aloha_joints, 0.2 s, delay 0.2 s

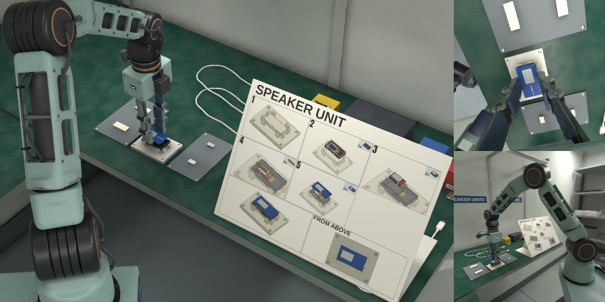R joints -8 29 -31 102 17 55 100, 499 -128 54, 0 0 -100, 77 -64 0, 31. Torso joints 233. Base. Camera -817 -243 1179, 74 -3 -67, -6 -100 -2
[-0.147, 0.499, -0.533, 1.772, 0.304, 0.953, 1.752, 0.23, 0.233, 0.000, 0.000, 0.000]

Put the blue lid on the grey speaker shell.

[-0.145, 0.504, -0.531, 1.780, 0.306, 0.942, 1.748, 0.20, 0.233, 0.000, 0.000, 0.000]
